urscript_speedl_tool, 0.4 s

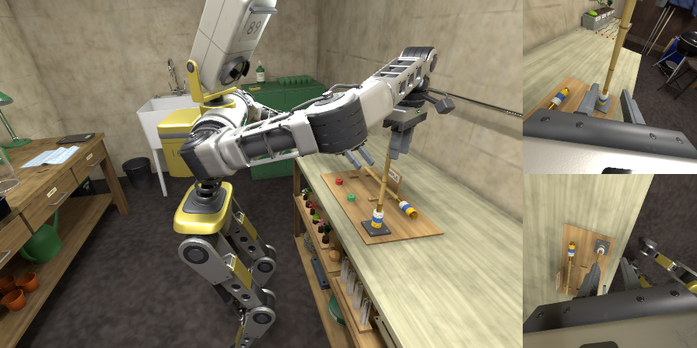R 327 298 604, 0 100 0, -80 0 -60, 36. L 307 411 762, 33 42 -84, -93 0 -37, 40. Base. Camera 627, -3 49 87, 100 7 0

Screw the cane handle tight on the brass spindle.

speedl(in_tool([0.001, 0.020, 0.001, 0.00, 0.00, 0.00]), a=5) # right
rq_move(171) # right
speedl(in_tool([0.000, 0.000, 0.000, 0.00, 0.00, 0.00]), a=5) # left
rq_move(163) # left
set_base([0.000, 0.000, 0.000])
